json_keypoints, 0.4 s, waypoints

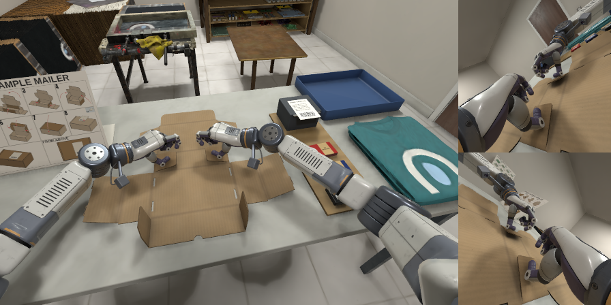R 647 -50 36, 30 54 -79, 39 69 62, 20, tips 17 22 107, 17 70 108, 6 44 74, -10 40 66, -21 39 60. L 651 52 35, 27 -55 -79, -34 71 -62, 20, tips 17 -22 106, 17 -70 108, 6 -44 74, -9 -40 66, -21 -39 59. Base. Head -12 46. Camera 129 -17 552, 68 -14 -72, -21 -98 0
{"right": {"points": [611.0, -114.2, 130.4, 639.7, -63.6, 23.6, 655.0, -36.2, 48.1], "thumb": [17.3, 22.3, 106.5], "index": [17.2, 70.4, 108.0], "middle": [6.3, 43.7, 74.1], "ring": [-9.6, 40.1, 65.9], "little": [-21.5, 39.4, 59.7]}, "left": {"points": [618.2, 118.2, 129.3, 643.8, 65.7, 22.6, 657.3, 37.6, 47.0], "thumb": [17.0, -22.3, 106.3], "index": [16.9, -70.1, 107.6], "middle": [6.1, -43.6, 74.0], "ring": [-9.5, -39.6, 66.1], "little": [-21.2, -39.1, 59.5]}, "base": [0.0, 0.0, 0.000], "head": [-0.209, 0.803]}

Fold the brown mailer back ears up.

{"right": {"points": [614.9, -118.3, 190.1, 631.9, -87.3, 73.5, 647.9, -54.2, 91.9], "thumb": [16.3, 21.2, 106.3], "index": [16.2, 72.4, 108.0], "middle": [6.3, 43.7, 74.2], "ring": [-9.6, 40.1, 66.0], "little": [-21.3, 39.4, 59.8]}, "left": {"points": [627.1, 119.4, 191.5, 639.9, 89.4, 73.9, 655.4, 53.0, 93.1], "thumb": [16.0, -18.8, 106.2], "index": [15.9, -75.0, 107.6], "middle": [6.1, -43.7, 74.1], "ring": [-9.5, -39.7, 66.2], "little": [-20.8, -39.1, 58.9]}, "base": [0.0, 0.1, 0.000]}
